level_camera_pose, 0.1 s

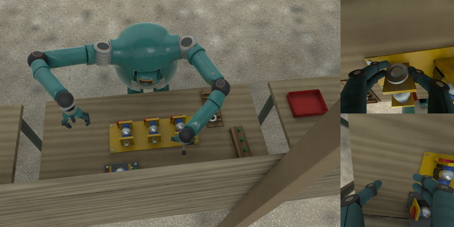R -433 1354 694, -1 100 0, 95 0 30, 66, tips 0 -42 146, 12 41 147, -12 41 147. L 99 1489 669, -1 95 31, -100 -4 7, 41, tips 0 30 145, 12 -25 146, -12 -31 147. Base. Camera 1558, 2 87 49, 100 -2 0
R392838423499600500595500530066t500500500i500500500m500500500 L525872417499595531400496507041t500500500i500500500m500500500 B500500500

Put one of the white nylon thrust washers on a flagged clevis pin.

Ri500501500m500501500 L525872419499595531400496507026t500495499m500507499
